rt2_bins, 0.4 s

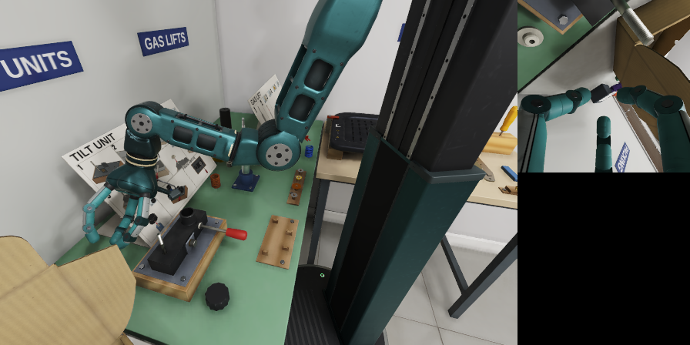R 539 95 165, 31 75 -58, -17 64 75, 37, tips 0 -27 152, 23 13 152, -23 13 152. Base. Camera 281 431 529, -8 -82 -57, -99 10 -1

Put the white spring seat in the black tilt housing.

0 141 133 104 62 127 202 191 128 128 128 128 128 128 128 128 128 128 128 128
